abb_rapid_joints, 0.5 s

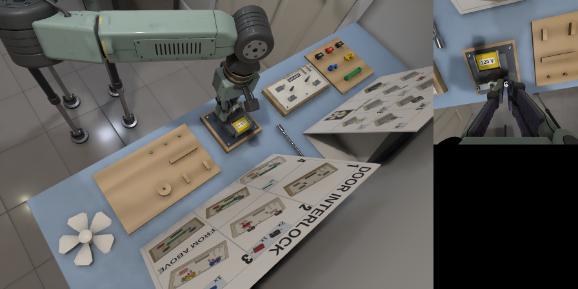R joints 3 112 -92 75 -68 94 71, 701 348 85, 0 0 -100, 2 -100 0, 6. Torso joints 591. Camera 979 96 642, -32 31 -90, 42 89 16
MoveAbsJ [3.3,112.1,-91.8,75.3,-68.2,93.8,71.3], vmax, fine, tool0;
g_MoveTo 6.1;
Set_torso [591.0];

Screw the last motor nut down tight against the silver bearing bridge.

MoveAbsJ [3.1,113.6,-93.8,75.1,-66.5,92.6,133.1], vmax, fine, tool0;
g_MoveTo 0.3;
